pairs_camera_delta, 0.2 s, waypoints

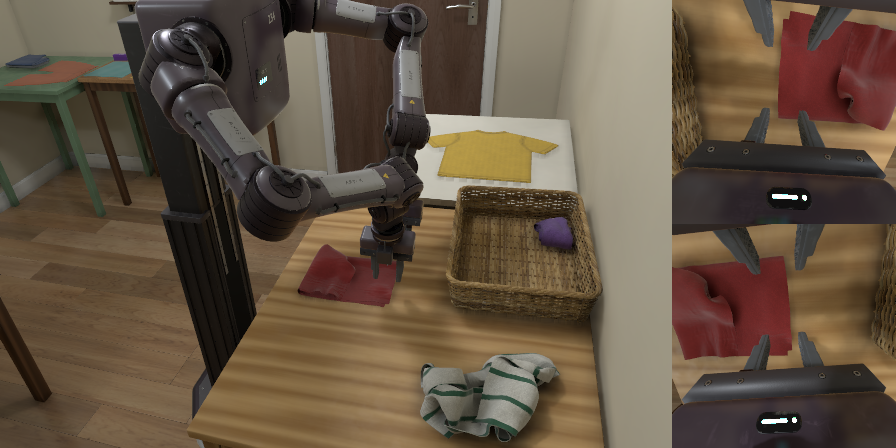R 115 111 1215, 6 73 68, 97 12 -22, 40. L 140 56 1295, -2 91 42, -97 -12 22, 41. Base. Camera 820, -8 -84 -54

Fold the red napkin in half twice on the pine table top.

R: position x=+0 y=+0 z=-1 | L: position x=+1 y=+0 z=-1 | base forward=+0 left=+0 turn_left=+0.0
